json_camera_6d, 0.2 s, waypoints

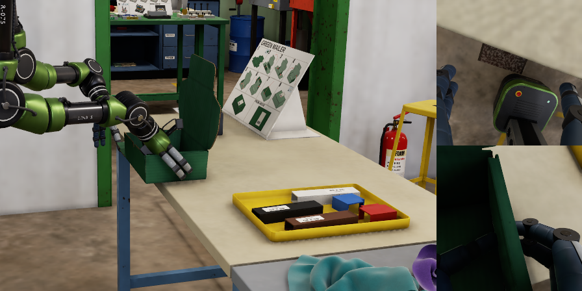R -78 77 1856, 66 74 14, 18 3 -98, 3, tips 0 -19 127, 12 1 131, -12 1 131. L -341 -3 2282, 14 97 21, 56 10 -82, 126, tips 0 75 146, 12 -74 147, -12 -74 147. Base. Camera 1384, 3 -96 -26
{"right": {"position": [-0.078, 0.077, 1.856], "rotation": [0.733, -0.671, 0.108, 0.176, 0.033, -0.984], "gripper": 0.003, "thumb": [0.000, -0.019, 0.127], "index": [0.012, 0.001, 0.131], "middle": [-0.012, 0.001, 0.131]}, "left": {"position": [-0.341, -0.003, 2.282], "rotation": [0.815, -0.231, 0.532, 0.563, 0.098, -0.820], "gripper": 0.126, "thumb": [0.000, 0.075, 0.146], "index": [0.012, -0.074, 0.147], "middle": [-0.012, -0.074, 0.147]}, "base": [0.000, 0.000, 0.000]}

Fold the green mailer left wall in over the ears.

{"right": {"position": [-0.078, 0.077, 1.856], "rotation": [0.732, -0.672, 0.109, 0.175, 0.032, -0.984], "gripper": 0.000, "thumb": [0.000, -0.008, 0.121], "index": [0.012, -0.009, 0.124], "middle": [-0.012, -0.010, 0.123]}, "left": {"position": [-0.340, -0.001, 2.279], "rotation": [0.815, -0.231, 0.532, 0.564, 0.098, -0.820], "gripper": 0.126, "thumb": [0.000, 0.075, 0.146], "index": [0.012, -0.073, 0.147], "middle": [-0.012, -0.073, 0.147]}, "base": [0.000, 0.000, 0.000]}
